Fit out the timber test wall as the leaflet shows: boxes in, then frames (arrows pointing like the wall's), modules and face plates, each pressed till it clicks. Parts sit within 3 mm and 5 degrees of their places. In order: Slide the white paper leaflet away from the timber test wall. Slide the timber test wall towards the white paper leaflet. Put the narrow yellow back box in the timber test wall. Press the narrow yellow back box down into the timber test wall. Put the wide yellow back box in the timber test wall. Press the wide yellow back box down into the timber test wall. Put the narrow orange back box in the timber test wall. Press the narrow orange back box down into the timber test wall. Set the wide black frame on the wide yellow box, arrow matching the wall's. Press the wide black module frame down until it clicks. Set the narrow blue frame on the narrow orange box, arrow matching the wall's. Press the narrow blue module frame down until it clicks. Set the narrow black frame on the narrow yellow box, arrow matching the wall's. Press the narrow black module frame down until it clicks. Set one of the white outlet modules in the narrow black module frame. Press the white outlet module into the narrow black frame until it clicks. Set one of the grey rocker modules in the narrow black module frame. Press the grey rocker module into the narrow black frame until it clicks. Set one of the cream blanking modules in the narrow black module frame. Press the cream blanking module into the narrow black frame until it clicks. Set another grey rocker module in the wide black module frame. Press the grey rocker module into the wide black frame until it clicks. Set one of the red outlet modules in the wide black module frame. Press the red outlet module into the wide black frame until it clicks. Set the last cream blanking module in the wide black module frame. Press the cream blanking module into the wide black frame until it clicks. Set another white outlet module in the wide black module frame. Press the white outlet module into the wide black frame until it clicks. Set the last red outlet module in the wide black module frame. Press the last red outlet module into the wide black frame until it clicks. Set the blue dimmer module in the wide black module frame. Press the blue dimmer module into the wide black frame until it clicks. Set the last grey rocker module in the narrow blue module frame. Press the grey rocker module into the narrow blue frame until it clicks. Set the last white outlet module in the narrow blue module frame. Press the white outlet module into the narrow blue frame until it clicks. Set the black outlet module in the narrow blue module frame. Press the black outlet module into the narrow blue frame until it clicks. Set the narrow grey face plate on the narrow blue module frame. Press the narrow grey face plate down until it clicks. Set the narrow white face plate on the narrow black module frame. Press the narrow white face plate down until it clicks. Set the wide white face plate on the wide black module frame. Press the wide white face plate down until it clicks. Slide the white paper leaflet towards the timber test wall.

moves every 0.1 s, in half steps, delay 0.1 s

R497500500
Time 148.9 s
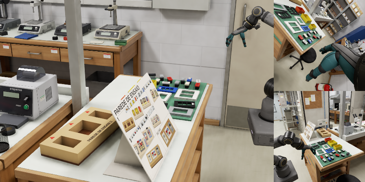C522 R644635767500600500401500517080t513490603i518589604m503590605e713621709

R497496500
R497484500e500486500
R497468500e500468500
R497450500e500452500
R499438502e497442500
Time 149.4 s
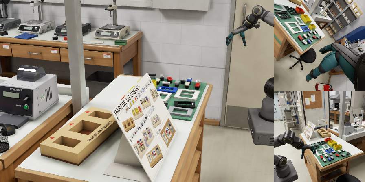C522 R644632767500600500401500517080t513490603i518589604m503590605e713617709

R499432502e494440501
R499434502e496442502
R497440500e499444502
R497446500e500444500
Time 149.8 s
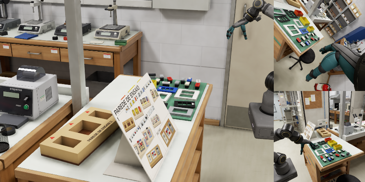C522 R644623767500600500401500517080t513490603i518589604m503590605e712610709

R497446500e501444498
R498446499e501444498
R498444499e500444500
R497446500e500446500
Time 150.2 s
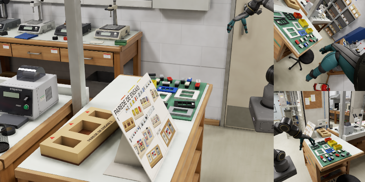C522 R644614767500600500401500517080t513490603i518589604m503590605e712601709

R497452500e503448500
R497464500e506452499
hold
hold
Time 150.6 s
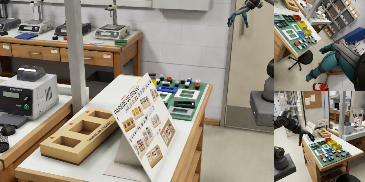C522 R644605767500600500401500517080t513490603i518589604m503590605e713591709

hold
hold
hold
R497498500 B501504499
B503510498
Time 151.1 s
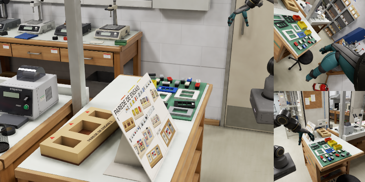C522 R644605767500600500401500517080t513490603i518589604m503590605e713590709

B506518497
B509524496
B511531495
B513538494
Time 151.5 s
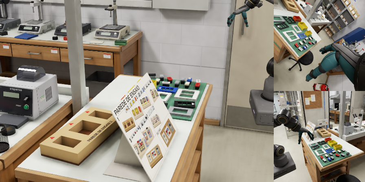C522 R642605762500600500402500518080t513490603i518589604m503590605e710590703

B516545493
B518551492
B520556491
B521560490
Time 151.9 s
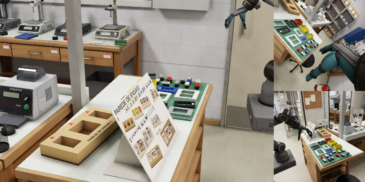C522 R635605747500600500402500520080t513490603i518589604m503590605e702590687

B523564490
B524568489
B525571489
B526573488
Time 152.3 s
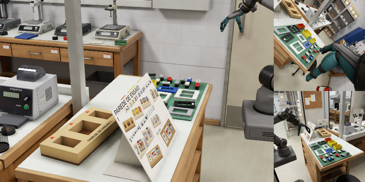C522 R623605726500600500403500522080t513490603i518589604m503590605e689590664

B526574488
B527575487
B527575488
B527575488
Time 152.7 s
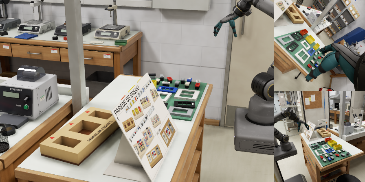C522 R608605698500600500403500526080t513490603i518589604m503590605e669590630

B526574488
B525572488
B524568489
B523565490
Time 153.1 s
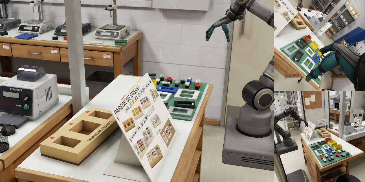C522 R593605674500600500404500529080t513490603i518589604m503590605e652590605

B522561490
B520556491
B518551491
B515545493
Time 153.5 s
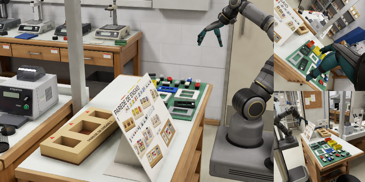C522 R582605656500600500405500531080t513490603i518589604m503590605e642590589

B513539494
B511532495
B509526495
B507519497
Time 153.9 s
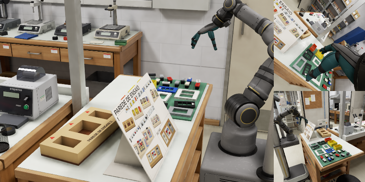C522 R572605643500600500406500533080t513490603i518589604m503590605e630590573

B504512498
hold
hold
hold
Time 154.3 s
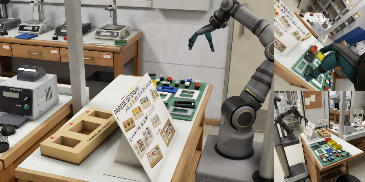C522 R570605639500600500406500534080t513490603i518589604m503590605e628590571

hold
hold
R477504497
R453508495498500496500t500502501i500498501m500497500
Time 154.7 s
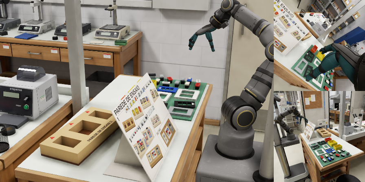C522 R570605640500600500406500534080t513490603i518589604m503590605e628590571

R415514484498500493500t500508501i500492501m500492500
R384518475496500489500t500511501i500489501m500488500
R361522461496498486500t500512500i500488500m500488500
R351524448495498483500t500511500i500489500m500488500
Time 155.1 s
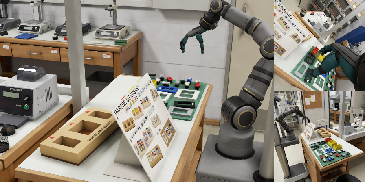C522 R554607636505600498406505533064t513501605i518577606m503578605e620586572

R350524437494498482500t500512500i500489500m500488500
R353524424495498481500t500507500i500496500m500498500
R359524413492498481500t501521497i500488499m500494499e397472480
R364524404494498479500t500503500i500497500m500497500e392476468
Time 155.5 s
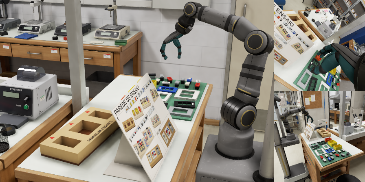C522 R531611625516599495407517532041t513514604i518567605m503569605e604580571

R372524398492500481500t501513498i500490499m500492499e382482448
R378522390494500482500t500493501i500503500m500499500e369488416
R385520385495500483500i500503500
R389520380496498486500t499492501
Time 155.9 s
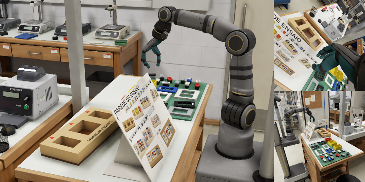C522 R511615608527596491409528531035t513516604i518564605m503565605e584578560

R397522377496498486500
R404522377495498488500
R421518389
R435516406497500495500
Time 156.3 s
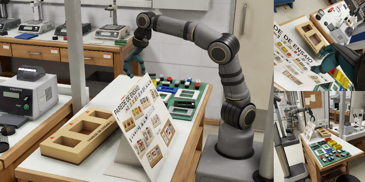C522 R497618590533594490411535529040t513513605i518565605m503566605e572580552

R455510432498500496500
R471506453
R482504472
R488502483
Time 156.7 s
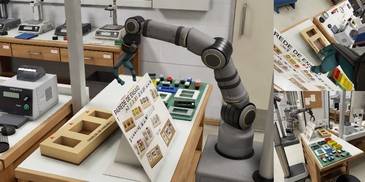C522 R489620578536593489412538529040t513513605i518565605m503566605e565583547

hold
hold
hold
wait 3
R500498503
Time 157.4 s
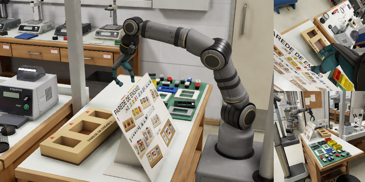C522 R488620577536593489412537529040t513513605i518565605m503566605e565584546

hold
hold
R500500503
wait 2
R505510504t500506500i500495500m500496500
R509522505
R518536507498500499500t500506500i500495500m500496500
R523546506t500504500i500496500m500496500e527490499
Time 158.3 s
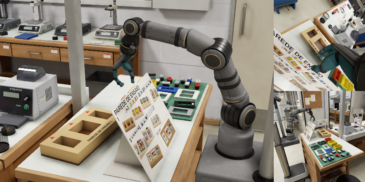C522 R489622578536593489412537529031t513518605i518561605m503562605e567583546

R523546506t500500499i500499500m500498500
R519540505t500504499i500497500
R515530504t500501500i500499500m500499500
R510520503t500502500i500498500
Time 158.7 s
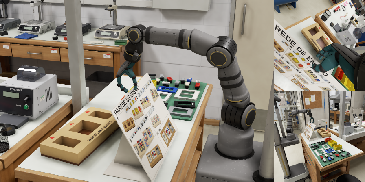C522 R492629578536593488412538529025t513521604i518558605m504560605e571581547

R506512502t500506499i500495499m500497500
Rt500499500i500501500m500499500
Ri500502500
Rt500500501i500499501m500498501
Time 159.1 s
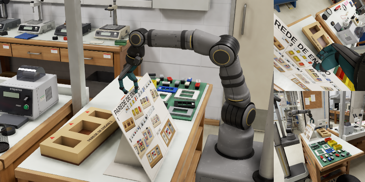C522 R493631578536593488412538529021t513523604i518556605m504558605e572581547

Rt500503500i500496500m500496500
Rt500504500i500495500m500495500
Rt500504500i500494500m500495500
Rt500504500i500495500m500495500
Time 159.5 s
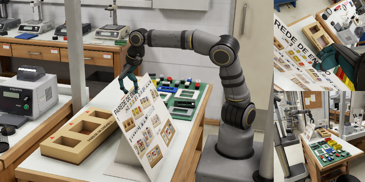C522 R493631578536592488412538529016t513525604i518553605m504554605e572581547

Ri500494500m500495500
Rt500504500i500494500m500495500
Rt500504500i500494500m500495500
Rt500504500i500495500m500495500
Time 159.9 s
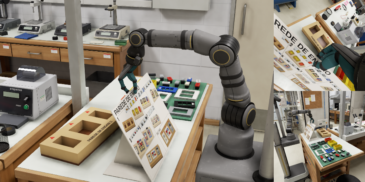C522 R493631578536592488412538529005t513529604i518546606m504548605e572581547

Rt500504500i500497499m500495500
Rt500504500i500499499
Rt500503499i500495499m500499499
Rt501508497i499492498m500498498
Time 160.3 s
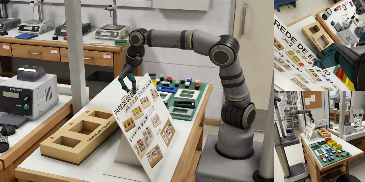C522 R493631578536592488412538529000t513531605i518544606m503544606e572581547

Rt501512495i499488496m500496497
Rt501513495
Rt501514495m500495498
hold
R502498501i497490496
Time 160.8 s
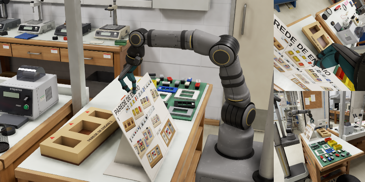C522 R493631579536592488412538529000t513532604i519542606m503543605e572581547

R503496500
R510494498
R515494497
R522496495
R529498493500502500500
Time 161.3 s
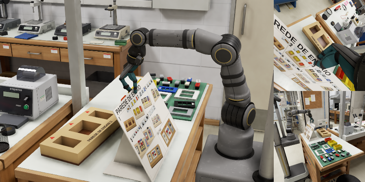C522 R495630578536593488412538529000t513532604i517542605m503543605e575580548

R534500489
R537502489
R540502489
R540502489
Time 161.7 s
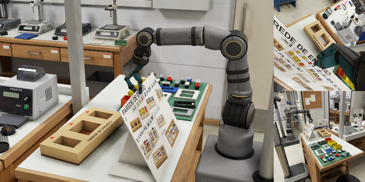C522 R500630576536593488412538530000t512532604i517542605m503543605e582578555

R541502487
R541500487
R540500486
R539498488
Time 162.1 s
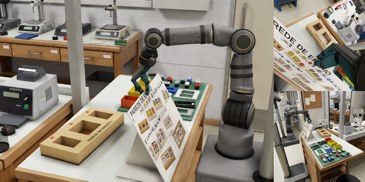C522 R507630574536593488412538530000t512532604i517542605m503543605e591579569

R534498489
R530498491
R523500493
R517504495
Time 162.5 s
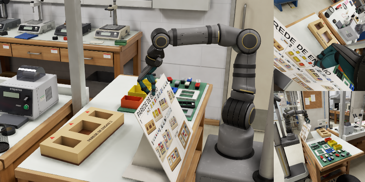C522 R512630572536593488412538530000t512532604i517542605m503543605e597580574

R511506499
Re505504512
hold
hold
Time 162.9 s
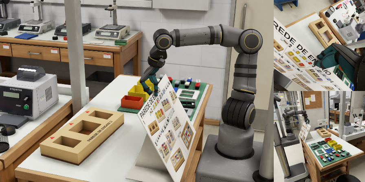C522 R514631571536593488412538530000t512532604i517542605m503543605e599581577

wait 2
R500500500t501507497i500495498m501498499
Rt501500500i500501500m500499500
R499498502t500499500m500501500
Rt500499500i500502501m499502500
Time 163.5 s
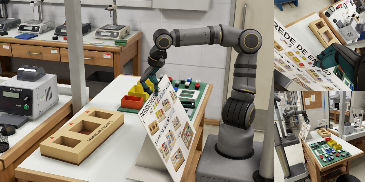C522 R514631571536592488412538530000t512530605i517542605m503543605e599581577

Rt500499500i500503501m500503500
R499498502t500498500i500504501m500504500
R496492502t500493500i500514500m500510500
R493484502t500488500i500521498m500514500
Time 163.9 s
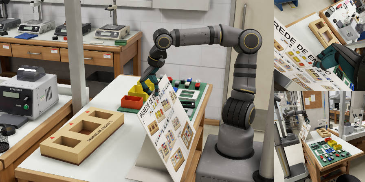C522 R514630572536592488412538530009t512527605i517548607m503549605e599581577

R489470504i500523496m500512500
R482458506t500495500i500509498m501507500
R481454508i500499500
R482456506
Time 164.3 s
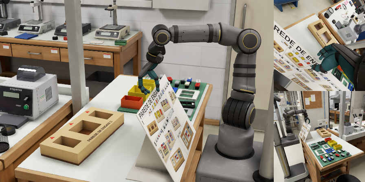C522 R512626572536592488412538530032t512518605i517565604m503560605e598581575

R486466507i501496501
R489474504
hold
hold
